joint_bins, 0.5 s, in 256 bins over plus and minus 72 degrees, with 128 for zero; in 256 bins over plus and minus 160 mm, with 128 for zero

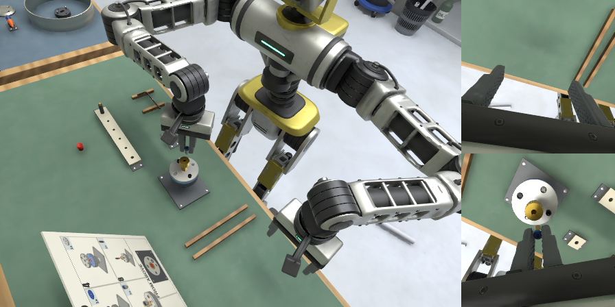R joints 88 17 -82 101 -90 98 -129, 389 -7 150, 0 0 -100, 55 -83 0, 12. L joints 103 67 -95 104 -84 95 -148, 422 331 172, 0 0 -100, -10 -100 0, 90. Torso joints 430. Base. Camera 699 308 756, -50 -31 -81, -67 73 14

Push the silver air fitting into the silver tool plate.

126 128 126 128 125 126 127 0 128 128 128 128 128 128 128 208 128 128 128 128
